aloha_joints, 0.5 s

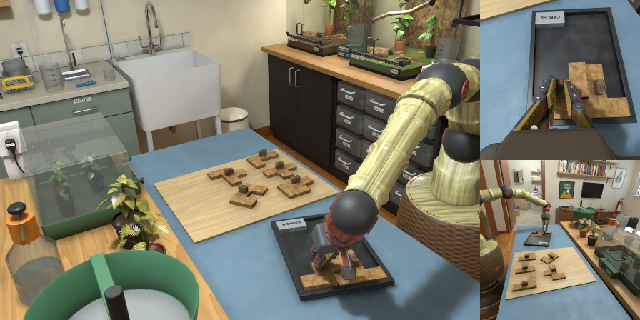R joints -54 22 46 45 -26 91 135, 483 420 845, 14 -56 -82, -97 -25 1, 15. Torso joints 19. Base. Camera 560 1257 1524, 11 -89 -44, -99 -9 -6
[-0.946, 0.384, 0.807, 0.786, -0.455, 1.585, 2.358, 0.11, 0.019, 0.000, 0.000, 0.000]

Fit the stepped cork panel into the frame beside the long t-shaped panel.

[-0.946, 0.394, 0.811, 0.785, -0.455, 1.574, 2.364, 0.06, 0.019, 0.000, 0.000, 0.000]
